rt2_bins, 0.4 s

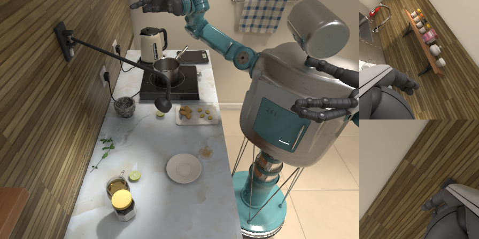R 431 -391 604, 87 49 10, 49 -87 -1, 72, tips 15 -12 123, 16 106 124, 6 44 74. L 439 95 581, 32 -95 3, -91 -30 28, 96, tips 15 12 123, 21 -106 124, 4 -106 125. Camera 882 185 849, -50 -51 -70, -71 70 0

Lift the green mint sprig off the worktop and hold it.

0 140 118 94 112 144 134 124 128 141 129 128 115 128 128 128 128 128 128 128 128 128 128 0 128 128 128 128 128 128 128 128 128
